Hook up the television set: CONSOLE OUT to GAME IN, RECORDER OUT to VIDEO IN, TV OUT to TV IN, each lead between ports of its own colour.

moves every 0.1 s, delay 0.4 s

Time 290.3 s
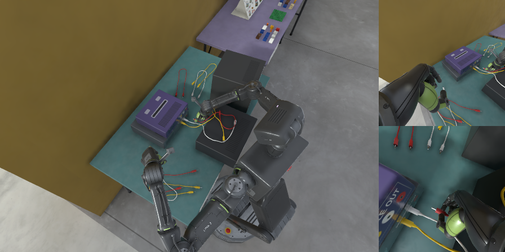C559 R510840455451582470542553574000t517536606i518557608m507545563r490543556l478542551e594760456 L465747349530590530570500429011t518472606i517434608m507457574r490460566l479460559e491737251

hold
hold
hold
hold
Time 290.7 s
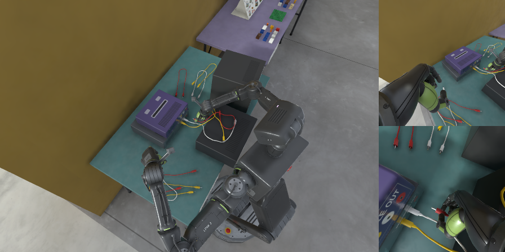C559 R510840455451582470542553574000t517536606i518557608m507545563r490543556l478542551e594759456 L465747349530590530570500429011t518472606i517434608m507457574r490460566l479460559e491737251

hold
hold
hold
hold
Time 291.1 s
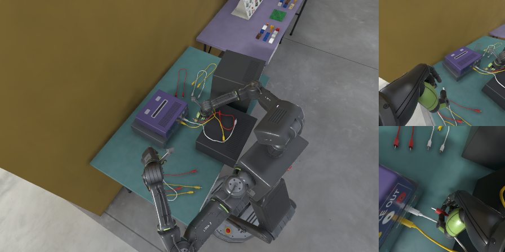C559 R510840455451582470542553574000t517536606i518557608m507545563r490543556l478542551e594759456 L465747349530590530570500429011t518472606i517434608m507457574r490460566l479460559e491737251

hold
hold
R501499500
R497499502
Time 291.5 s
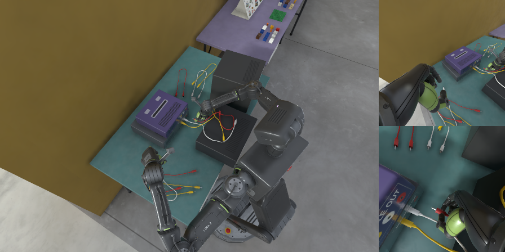C559 R510840455451582470542553574000t517536606i518557608m507545563r490543556l478542551e594759456 L465747349530590530570500429011t518472606i517434608m507457574r490460566l479460559e491737251

R493499505
R489500507
R487500508500501501500
R487501508
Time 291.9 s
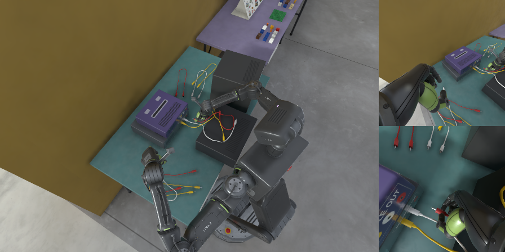C559 R510840455451582470542553574000t517536606i518557608m507545563r490543556l478542551e594759456 L465747349530590530570500429011t518472606i517434608m507457574r490460566l479460559e491737251

R489502508
R492503506
R495504504
hold
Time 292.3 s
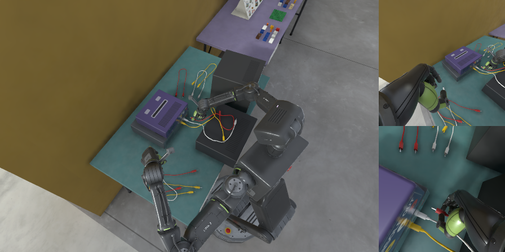C559 R504840459450581470542553573000t517536606i518557608m507545563r490543556l478542551e589761453 L465747349530590530570500429011t518472606i517434608m507457574r490460566l479460559e491737251

hold
R501499500
hold
R501499500
